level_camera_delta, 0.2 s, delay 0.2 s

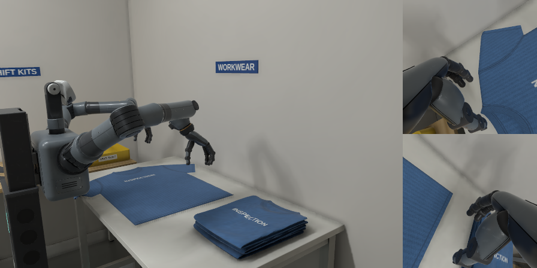R -24 407 1368, -5 97 -25, 91 14 39, 73, tips 17 2 124, 28 91 125, 6 92 125, -17 92 121. L -364 428 1928, -18 95 -27, -77 -30 -57, 72, tips 17 -3 124, 28 -91 125, 6 -91 125, -17 -91 121. Base. Camera 1405, -1 20 98, 100 3 0

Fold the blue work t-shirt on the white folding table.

R524569525513490499499t500499500i500500499m500501500r500500500 L513558505513502490501t500500500i500500500m500500500r500500500
